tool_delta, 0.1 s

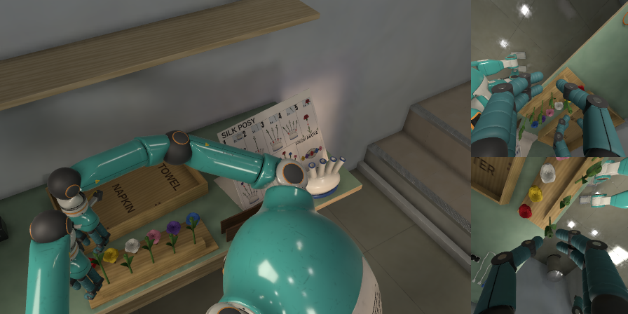R -385 914 617, 1 100 0, 93 0 -36, 20, tips 0 -19 146, 12 18 146, -12 18 147. L -365 888 476, 0 100 0, -94 0 35, 20, tips 0 19 145, 12 -18 147, -12 -18 147. Base. Camera 1159, -1 70 72, 100 1 0

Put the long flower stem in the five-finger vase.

R500499504501499500501t500500500i500500500m500500500 L500500500i500500500m500500500 B500500500
